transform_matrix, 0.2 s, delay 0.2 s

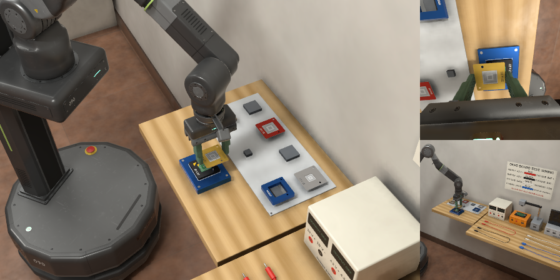R 624 -129 64, 0 0 -100, -64 -77 0, 58. Camera 1037 -925 1054, -32 61 -72, 91 41 -5
matrix: 0.772 -0.635 0.003 0.624 -0.635 -0.772 0.000 -0.129 0.002 -0.002 -1.000 0.064; gripper: 0.058

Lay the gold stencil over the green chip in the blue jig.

matrix: 0.772 -0.635 0.000 0.606 -0.635 -0.772 -0.003 -0.142 0.002 0.002 -1.000 0.050; gripper: 0.053
